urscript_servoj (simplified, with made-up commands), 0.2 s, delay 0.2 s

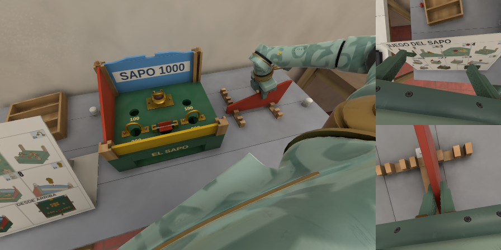R joints 81 85 -102 95 -143 94 99, 333 -608 89, -14 -38 -91, -94 34 0, 9. L joints 104 57 -64 106 133 -136 -121, 485 322 432, 43 7 -90, -52 -79 -31, 110. Torso joints 405. Base. Head -34 54. Camera 104 -41 569, 48 -33 -81, -57 -82 0
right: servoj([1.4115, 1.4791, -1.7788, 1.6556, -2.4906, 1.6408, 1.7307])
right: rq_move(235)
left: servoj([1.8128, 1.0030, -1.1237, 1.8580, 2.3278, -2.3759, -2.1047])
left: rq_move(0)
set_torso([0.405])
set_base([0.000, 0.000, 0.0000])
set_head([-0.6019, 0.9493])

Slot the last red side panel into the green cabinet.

right: servoj([1.4928, 1.5240, -1.7093, 1.7392, -2.5528, 1.8300, 1.5751])
right: rq_move(255)
left: servoj([1.8118, 1.0042, -1.1228, 1.8583, 2.3274, -2.3753, -2.1060])
set_base([0.000, 0.000, -0.0001])
set_head([-0.6007, 0.9493])
